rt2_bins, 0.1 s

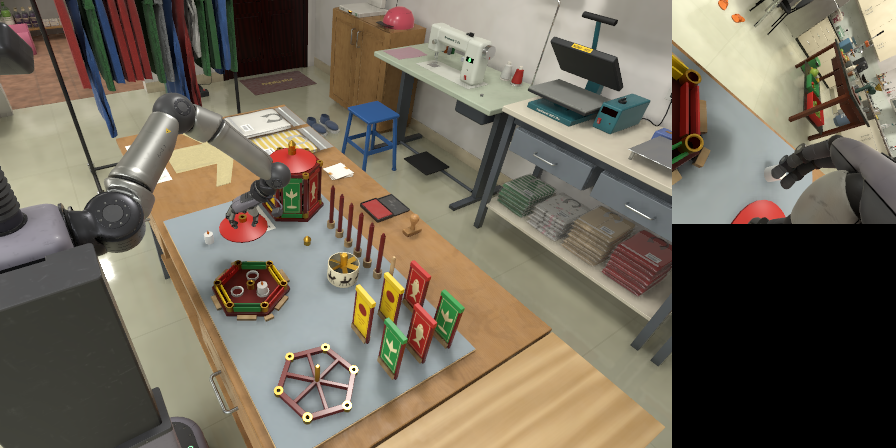R 247 -477 130, 17 -6 -98, 43 90 2, 37, tips 13 14 105, 20 64 106, 6 64 105, -8 34 55. Base. Camera -695 -153 931, 64 -44 -63, -53 -85 5

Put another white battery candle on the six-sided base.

0 149 120 127 123 122 108 136 128 128 128 128 128 128 128 128 128 128 128 128 128 128 128
